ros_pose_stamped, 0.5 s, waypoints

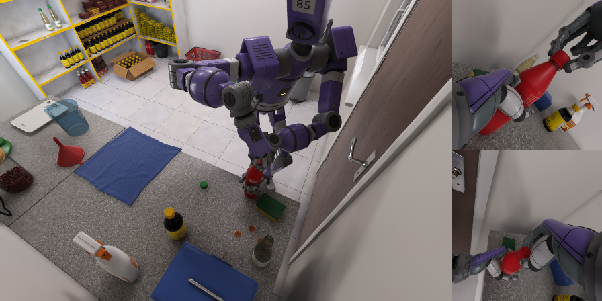R 470 -339 1080, 0 0 -100, 97 25 0, 19, tips 13 29 124, 24 64 126, 6 62 124, -10 41 58. L 475 -376 967, 19 -97 -14, -98 -20 0, 14, tips 15 -30 123, 21 -66 123, 4 -51 123, -12 -59 119. Camera 841 -563 1632, -62 20 -76, 30 95 0
right_pose: {position: {x: 0.4700, y: -0.3392, z: 1.0798}, orientation: {x: -0.612, y: -0.791, z: 0.001, w: 0.002}}
right_gripper: {position: 0.0195}
right_thumb: {thumb_x: 0.0133, thumb_y: 0.0289, thumb_z: 0.1238}
right_index: {index_x: 0.0240, index_y: 0.0644, index_z: 0.1255}
right_middle: {middle_x: 0.0058, middle_y: 0.0624, middle_z: 0.1240}
right_ring: {ring_x: -0.0100, ring_y: 0.0413, ring_z: 0.0582}
left_pose: {position: {x: 0.4754, y: -0.3756, z: 0.9665}, orientation: {x: 0.582, y: -0.478, z: 0.509, w: 0.416}}
left_gripper: {position: 0.0136}
left_thumb: {thumb_x: 0.0149, thumb_y: -0.0299, thumb_z: 0.1226}
left_index: {index_x: 0.0208, index_y: -0.0659, index_z: 0.1233}
left_middle: {middle_x: 0.0044, middle_y: -0.0511, middle_z: 0.1231}
left_ring: {ring_x: -0.0119, ring_y: -0.0585, ring_z: 0.1194}

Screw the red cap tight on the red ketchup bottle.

right_pose: {position: {x: 0.4689, y: -0.3387, z: 1.0790}, orientation: {x: -0.920, y: -0.392, z: 0.001, w: 0.003}}
right_gripper: {position: 0.0050}
right_thumb: {thumb_x: 0.0181, thumb_y: 0.0413, thumb_z: 0.1208}
right_index: {index_x: 0.0221, index_y: 0.0550, index_z: 0.1232}
right_middle: {middle_x: 0.0058, middle_y: 0.0580, middle_z: 0.1226}
right_ring: {ring_x: -0.0100, ring_y: 0.0425, ring_z: 0.0561}
left_pose: {position: {x: 0.4756, y: -0.3758, z: 0.9664}, orientation: {x: 0.583, y: -0.479, z: 0.508, w: 0.416}}
left_gripper: {position: 0.0000}
left_thumb: {thumb_x: 0.0155, thumb_y: -0.0438, thumb_z: 0.1191}
left_index: {index_x: 0.0215, index_y: -0.0622, index_z: 0.1231}
left_middle: {middle_x: 0.0048, middle_y: -0.0465, middle_z: 0.1218}
left_ring: {ring_x: -0.0120, ring_y: -0.0564, ring_z: 0.1193}
